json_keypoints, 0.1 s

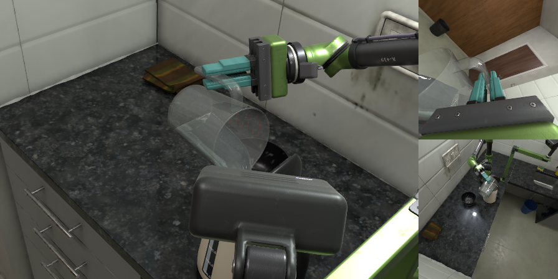R 365 133 375, 50 86 -9, 27 -5 96, 13. Camera -109 654 830, 51 -57 -64, -70 -71 7
{"arm": {"points": [304.9, 29.9, 386.2, 360.5, 134.2, 359.8, 369.2, 132.4, 391.1]}}

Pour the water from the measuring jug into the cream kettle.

{"arm": {"points": [297.2, 30.7, 389.3, 355.3, 134.5, 370.5, 359.8, 133.5, 390.0]}}
